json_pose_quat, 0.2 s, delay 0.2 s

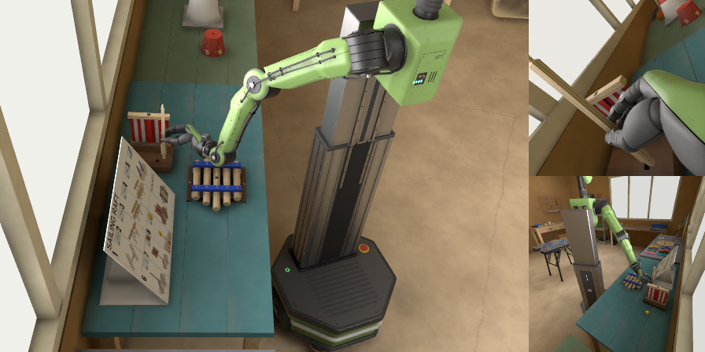R -281 -626 143, -33 -92 -22, -94 35 -2, 6, tips 15 36 124, 24 56 125, 6 56 126, -10 42 56. Base. Camera 1131 -944 1482, -62 31 -72, 36 93 8
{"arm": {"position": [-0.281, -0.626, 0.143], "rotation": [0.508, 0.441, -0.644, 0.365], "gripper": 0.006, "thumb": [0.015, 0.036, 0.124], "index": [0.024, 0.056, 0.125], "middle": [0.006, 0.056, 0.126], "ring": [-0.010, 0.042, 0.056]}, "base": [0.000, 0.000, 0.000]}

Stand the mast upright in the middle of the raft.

{"arm": {"position": [-0.260, -0.540, 0.153], "rotation": [0.506, 0.402, -0.659, 0.384], "gripper": 0.000, "thumb": [0.016, 0.047, 0.122], "index": [0.023, 0.052, 0.124], "middle": [0.006, 0.050, 0.123]}, "base": [0.000, 0.000, 0.001]}
